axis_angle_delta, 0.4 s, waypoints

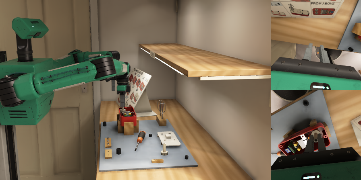R 530 160 135, -1 1 -100, 14 99 1, 12. L 462 398 178, -1 0 -100, 9 -100 0, 22. Base. Camera 595 -1499 577, 0 98 -21, 100 -1 -1

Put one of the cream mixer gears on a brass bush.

right position: -0.2 0.0 -0.3; gripper: 0.0
left position: 0.0 0.0 0.0; rotation: 0.89 -0.45 -0.02 0.1
base: 0.0 0.0 0.0
